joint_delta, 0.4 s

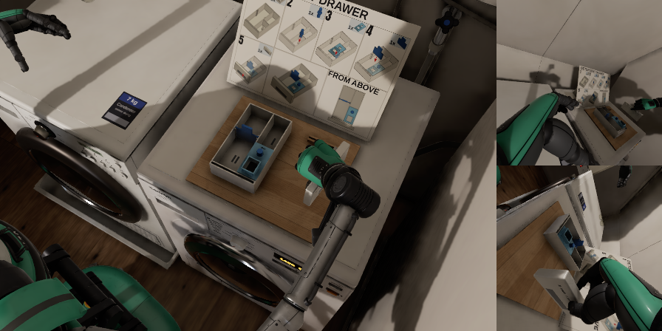R joints 81 57 -55 71 109 -72 -99, 645 -322 145, 57 3 -82, -8 100 -2, 12, tips 15 26 125, 15 61 126, 7 45 63, -10 42 57, -22 41 51. L joints 21 33 38 118 94 -91 36, 433 298 248, 6 -90 -44, -99 0 -12, 96, tips 15 12 123, 21 -106 124, 4 -106 125, -13 -107 122, -28 -104 102. Torso joints 215. Base. Camera 222 -512 978, 34 33 -88, 66 -75 -2

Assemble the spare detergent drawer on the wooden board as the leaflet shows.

R503580468744336628886488t502519495i503481493m500501499r500501499l500500500 Lt500500500i500500500m500500500
